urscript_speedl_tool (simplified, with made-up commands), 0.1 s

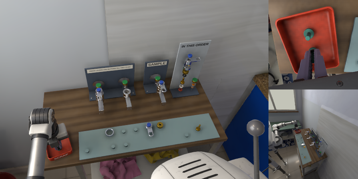R -297 889 430, 1 100 1, 91 -1 41, 6. Base. Camera 924, 2 76 64, 100 -3 0

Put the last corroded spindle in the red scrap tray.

speedl(in_tool([0.004, -0.001, 0.032, 0.00, 0.00, 0.00]), a=5)
rq_move(254)
set_base([0.000, 0.000, 0.00])
